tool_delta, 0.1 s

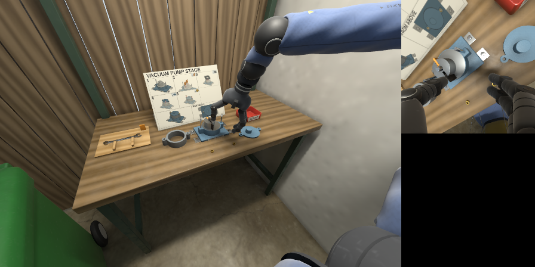R 111 374 539, -23 96 19, 89 28 -35, 87, tips 0 -56 176, 15 54 178, -15 54 178. Base. Head -13 39. Camera 474, 0 63 77, 100 0 0

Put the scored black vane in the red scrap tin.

R498496500499502499486t500504500i500488500m500488500 B500500500
